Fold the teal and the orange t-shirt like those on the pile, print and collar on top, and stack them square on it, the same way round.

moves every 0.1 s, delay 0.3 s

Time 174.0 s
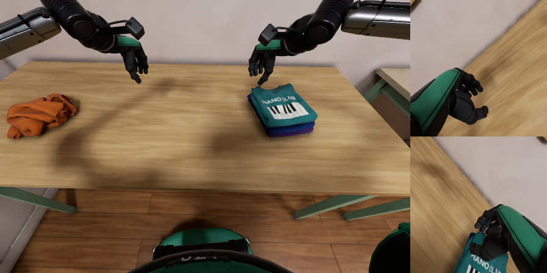C553 R541568359497600508469491595032t515523624i521570625m504570626r488571622l472572610e615515274 L448568360501600509488509401032t515477624i521430626m504430625r488429621l472428609e391534268

B506570492
B506569492
B505568492
B505566493
B505563493
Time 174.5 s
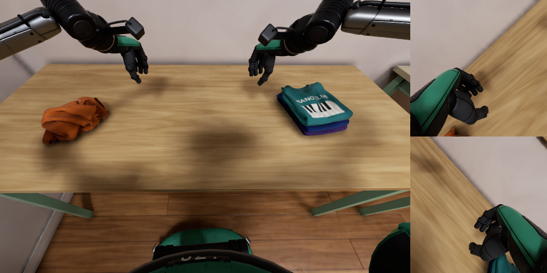C553 R541568359497600509469491595032t515523624i521570625m504570626r488571622l472572610e615515274 L448568360501600509488509401032t515477624i521430626m504430625r488429621l472428609e391534268

B505561493
B505558493
B505555494
B504552494
B504548495
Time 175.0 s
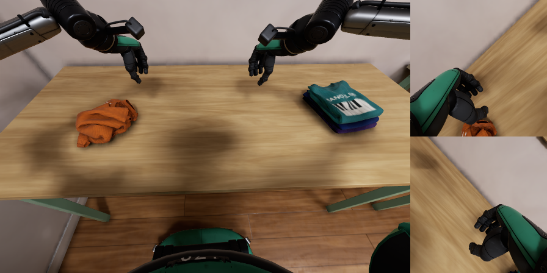C553 R541568359497600509469491595032t515523624i521570625m504570626r488571622l472572610e615515274 L448568360501600509488509401032t515477624i521430626m504430625r488429621l472428609e391534268

B504544495
B503540495
B503536496
B503531497
B502527497
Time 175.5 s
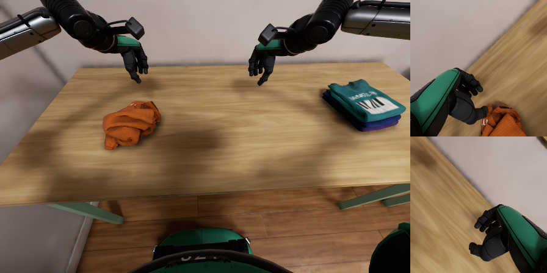C553 R541568360497600509469491595032t515523624i521570625m504570626r488571622l472572610e614515274 L448568360501600509488509401032t515477624i521430626m504430625r488429621l472428609e390534268

B501522497
B501517498
B501511499
B501507499
hold
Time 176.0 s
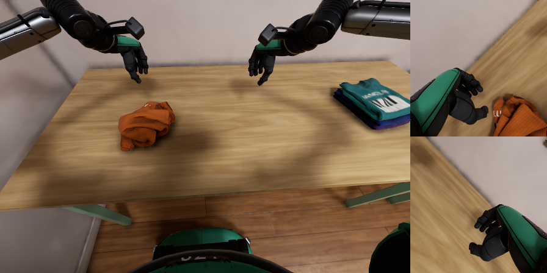C553 R541568359497600508469491595032t515523624i521570625m504570626r488571622l472572610e613515274 L448568360501600509488509401032t515477624i521430626m504430625r488429621l472428609e389534268

hold
hold
hold
hold
hold
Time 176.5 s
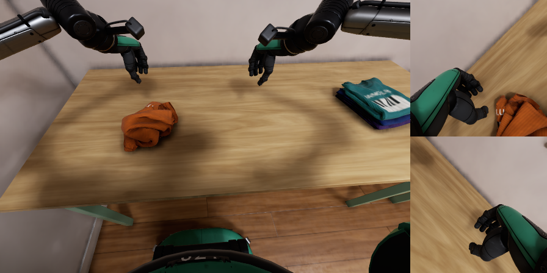C553 R541568359497600508469491595032t515523624i521570625m504570626r488571622l472572610e612515274 L448568360501600509488509401032t515477624i521430626m504430625r488429621l472428609e388534268

R497500496500497500500 L503500496499499500500
R493501491500494500500 L507500492498497500500
R490501488500491500500 L510501489498496500500
R488502486499489500500 L510502487498495500500
R487503485499487500500 L511504486497495500500
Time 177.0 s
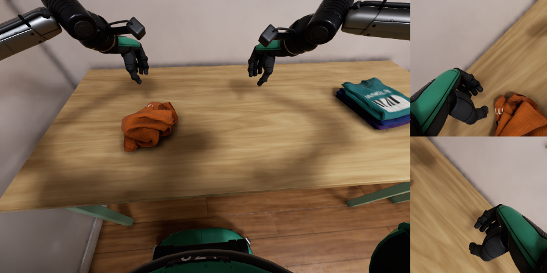C553 R540568358497600508466491594032t515523624i521570625m504570626r488571622l472572610e612515274 L449568359501600508489508401032t515477624i521430626m504430625r488429621l472428609e388534268

R485504484499486499500 L512506486497495500500
R485505483499484499500 L512508486497495500500
R484506483499483499500 L512510486497495501500
R484506483499483500500 L512512486498495501500
R484507483498482500500 L511513487498495500500
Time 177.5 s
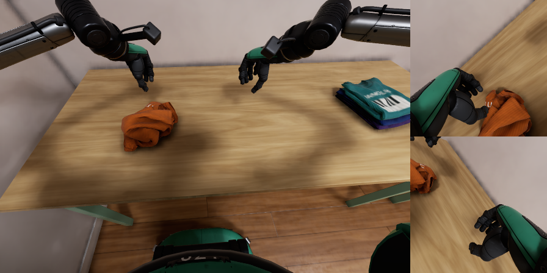C553 R533570350496600506446493584032t515523624i521570625m504570626r488571622l472572610e613516273 L455571352501600503498503400032t515477624i521430626m504430625r488429621l472428609e389534270

R485508484498482499500e496501505 L510513488498495500500
R485508486499482499500e495500506 L509514490499496500500
R487509487499482499500 L507515491500497500500
R488511488499483498500 L506517492500497500500
R489509490499484498500 L506518494500497500500e503504502
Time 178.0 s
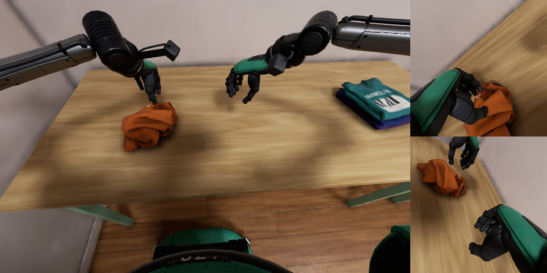C553 R524574341497600503421496561032t515523624i521570625m504570626r488571622l472572610e612518274 L461577345500600500508500400032t515477624i521430626m504430625r488429621l472428609e391537272

R490509491499486499500 L505518495500498500500
R492507492499488499500 L503515496500498500500
R494506494499491499500 L502513496
R497504497500495499500 L501507498
R499501499500498500500
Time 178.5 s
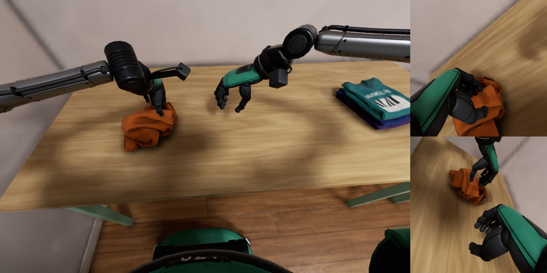C553 R518579335499600500407499536032t515523624i521570625m504570626r488571622l472572610e609520279 L464587341500600500513500401032t515477624i521430626m504430625r488429621l472428609e393539273

hold
hold
L500500500
hold
L500501500
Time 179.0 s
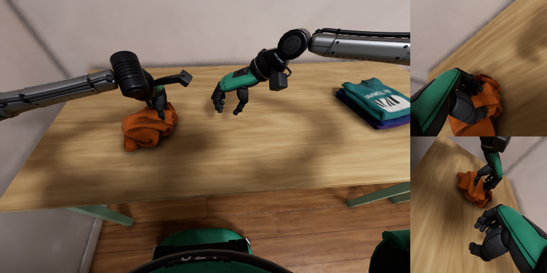C553 R517581334500600500404500529032t515523624i521570625m504570626r488571622l472572610e608521280 L465589341500600500514500401032t515477624i521430626m504430625r488429621l472428609e393541273

L501504500
L501507499
L501510499
L501511499
L501512499
L501513499
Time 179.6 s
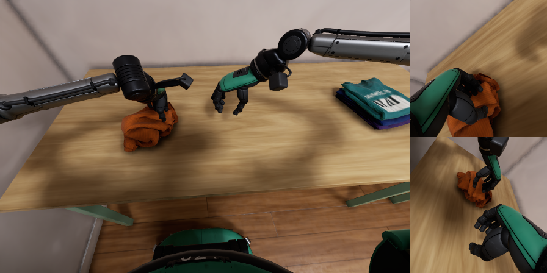C553 R517581334500600500404500529032t515523624i521570625m504570626r488571622l472572610e608521280 L465592341500600500514500401032t515477624i521430626m504430625r488429621l472428609e393542273

L501514500
L501513500
L500512499
L500510499
L500508500
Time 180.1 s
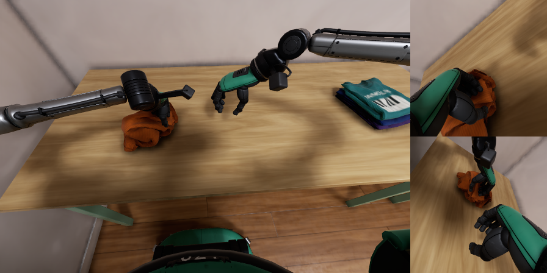C553 R517581334500600500404500529032t515523624i521570625m504570626r488571622l472572610e608521280 L465599340500600500514500401032t515477624i521430626m504430625r488429621l472428609e394545273

L500505500
L500502500
hold
L500500500
Le500496501
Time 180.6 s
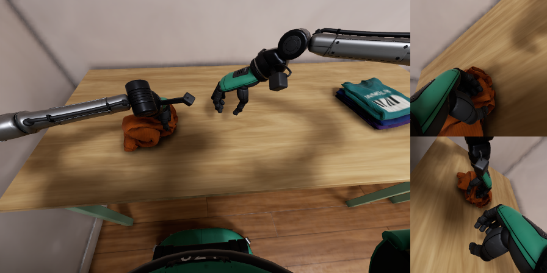C553 R517581334500600500404500529032t515523624i521570625m504570626r488571622l472572610e608521280 L466603340500600500514500401032t515477624i521430626m504430625r488430621l472428609e394547273

hold
hold
hold
hold
hold
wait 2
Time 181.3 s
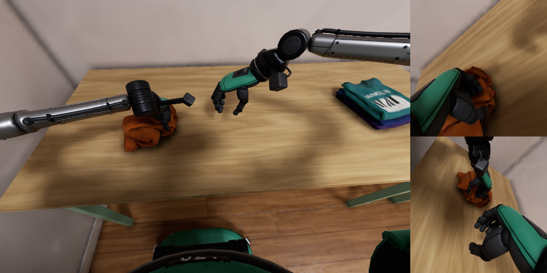C553 R517581334500600500404500529032t515523624i521570625m504570626r488571622l472572610e608521280 L465604340500600500514500401032t515477624i521430626m504430625r488430621l472428609e394546273

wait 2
L501503500t500498500i500504500m500503500r500502500l500503500
L501506499t500495500i500506500m500505500r500505500l500505500
L501506499i500506500m500505500l500505500
L501504500t500496500i500506500m500505500r500505500l500505500
L501503500t500496500i500506500m500505500r500505500l500506500
Lt500496500i500506500m500505500l500506500
L500500499t500496500i500506500m500505500r500504500l500506500
Lt500496500i500506500m500505500r500504500l500506500
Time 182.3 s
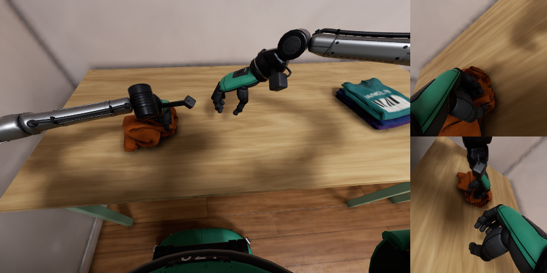C553 R517581334500600500404500529032t515523624i521570625m504570626r488571622l472572610e608521280 L466606340500600500514500401021t515472624i521437626m504435625r488435621l472433609e395547273

Lt500496500i500507500m500505500r500504500l500506500
Lt500496500i500507499m500506500r500504500l501506500
Lt500495500i500508498m500506500r500505500l501506500
Lt500495500m500506499l500506500
Lt500495500m500506499r500505500l500505500
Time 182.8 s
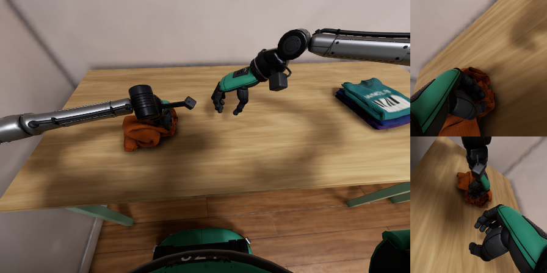C553 R517581334500600500404500529032t515523624i521570625m504570626r488571622l472572610e608521280 L466606340500600500514500401007t515466624i521446626m504443626r488441621l472442610e395548273

Lt500493499m500506499r500505500
Lt501490497i499505499m501503499r500506500
Lt503472489i498515494m501508496
Lt505458477i497523488m501512493r500503500
Lt507453472i498526486m501514492
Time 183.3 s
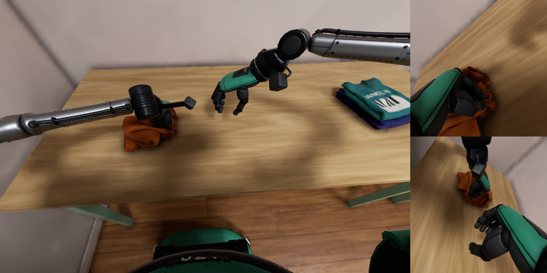C553 R517581334500600500404500529032t515523624i521570625m504570626r488571622l472572610e608521280 L466606340500600500514500401000t515464625i522450626m503450626r488448622l472450610e395548273

Lm500513492
hold
Lm500514492
Lt508462475m501517491
Lt509464476
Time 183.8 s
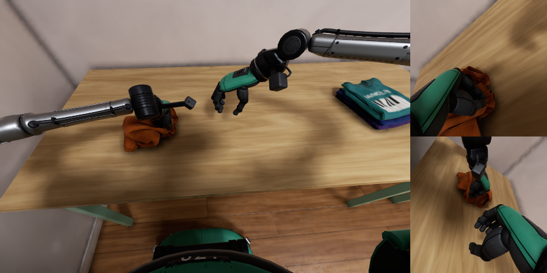C553 R517581334500600500404500529032t515523624i521570625m504570626r488571622l472572610e608521280 L466606340500600500514500401000t514460624i521450626m506450626r487453622l473451610e395548273

Lt509465477
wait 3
L501498499t508469481i497517490m501515492r500498500l499498500
L501495499t505491494i500498500m500500496r499488501l498488501
L500493500t502518502i501480502m499488498r499478501l497478501
L499492501t501530503i500475502m498484499r499474501l501475500
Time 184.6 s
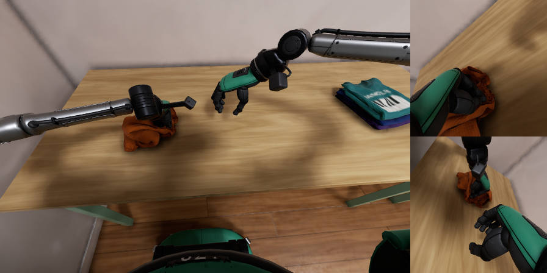C553 R517581334500600500404500529032t515523624i521570625m504570626r488571622l472572610e608521280 L466606340500600500514500401000t512452622i521455624m504447627r487453622l473451610e395548273

L500491501t503534504i500477501m499484498r501482499l502483499
L500490500t501519502i499486500m500487499r501492499l502493498
L500490500t500505500m500494499l501498499
L500490501m500499500
L501490502t500498500
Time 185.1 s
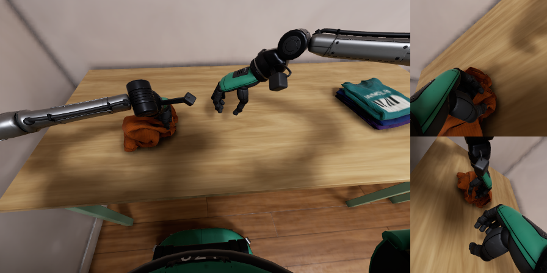C553 R517581334500600500404500529032t515523624i521570625m504570626r488571622l472572610e608521280 L466603340500600500514500401029t515476624i522432626m504431626r487427623l472425610e395546274

L502491502
L503492502
L503492502
L502493502
L501495501
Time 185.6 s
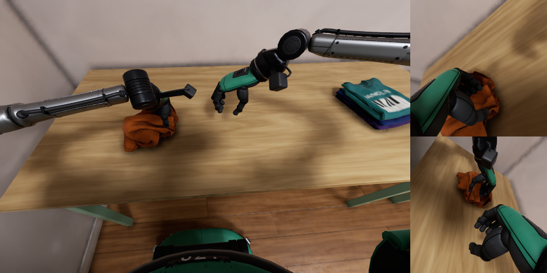C553 R517581334500600500404500529032t515523624i521570625m504570626r488571622l472572610e608521280 L467598341500600500514500401040t515481624i521426626m504426625r487425622l473423609e395545274

L501497501
hold
hold
L500500499
hold
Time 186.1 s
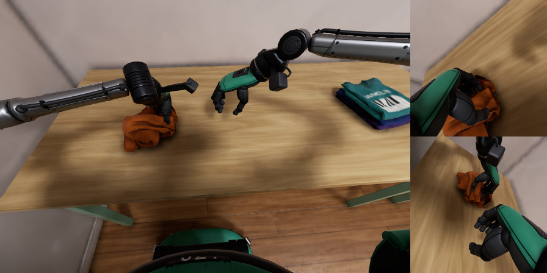C553 R517581334500600500404500529032t515523624i521570625m504570626r488571622l472572610e608521280 L468595342500600500514500401040t515481624i521426626m504426625r487425622l473423609e396544275

L499503501
L499507503
L500510504
L500511504
L499512504e501501501
L499514503
L499514501
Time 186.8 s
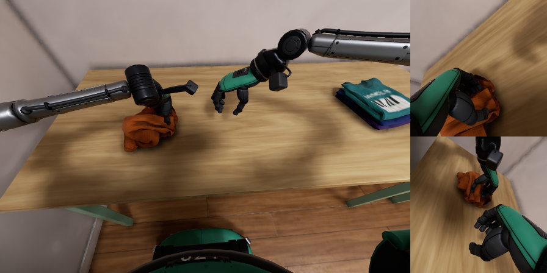C553 R517581334500600500404500529032t515523624i521570625m504570626r488571622l472572610e608521280 L467597343500600500514500401040t515481624i521426626m504426625r487425622l473423609e396545275

L499514500
L500514500
L500513500
L500510500
L500508500
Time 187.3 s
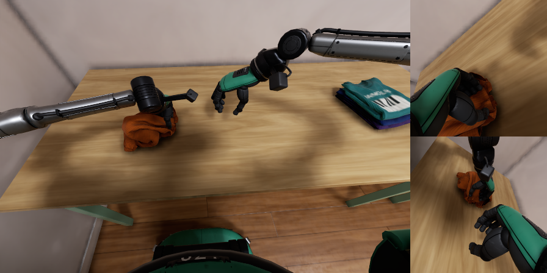C553 R517581334500600500404500529032t515523624i521570625m504570626r488571622l472572610e608521280 L467605344500600500514500401040t515481624i521426626m504426625r487425622l473423609e397547275

L500505500
hold
hold
hold
hold
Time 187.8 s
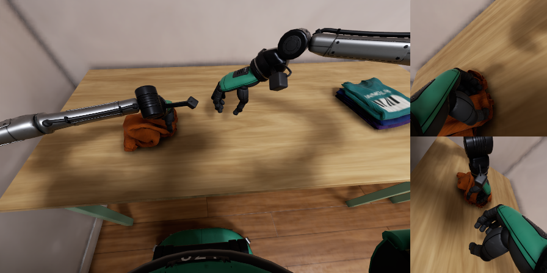C553 R517581334500600500404500529032t515523624i521570625m504570626r488571622l472572610e608521280 L467610344500600500514500401040t515481624i521426626m504426625r487425622l473423609e397549275

L500501499t500498500i500502500m500501501r500502500l500502500
L500502500t500495500i500506500m500504501r500505500l500505500
L500502500t500495500r500505500
Lt500495500i500506500m500506500r500505500l500505500
Lt500495500i500506500m500506500r500505500l500505500
Li500506500m500506500r500505500l500505500
Lt500495500i500506500m500506500r500505500l500505500
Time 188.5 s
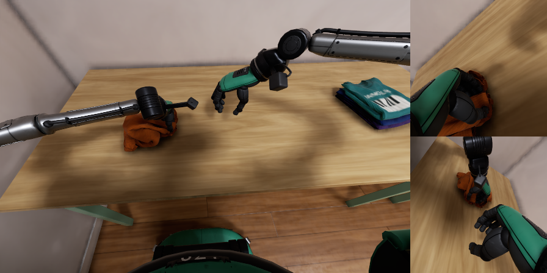C553 R517581334500600500404500529032t515523624i521570625m504570626r488571622l472572610e608521280 L467610344500600500514500401031t515476624i521431626m504430626r487430622l473428609e398550275

Lt500495500i500506500m500506500r500505500l500505500
Lt500495500i500506500m500506500r500505500l500505500
Lt500495500i500507500m500506500r500505500l500505500
Lt499495500i500507500m500506500r500505500l500505500
Lt499494499i500507499m500507499r500506500l500505500
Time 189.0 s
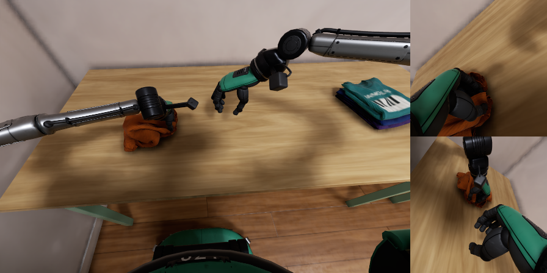C553 R517581334500600500404500529032t515523624i521570625m504570626r488571622l472572610e608521280 L467610344500600500513500401016t515470625i521440626m504439626r487437622l473435609e398550275

Lt500493499i500508498m500507499r500506500l500505500
Lt500492499i500508498m500507499r500506500l500505500
Lt500497499m500507499r500506500l500505500
Lt501488497i499506498m501504498r500507499l500507500
Lt503469488i498515493m501509495l500506500
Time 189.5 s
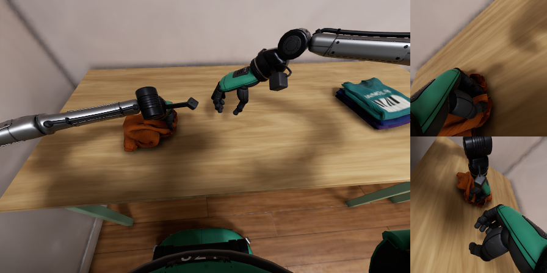C553 R517581334500600500404500529032t515523624i521570625m504570626r488571622l472572610e608521280 L467610344500600500514500401006t515468625i521447626m504447626r487445622l473443609e398550275

Lt505454477i497523489m501512493
Lt506451472i496526486m501514492
hold
Lt507452472i496528486
Lm501515492
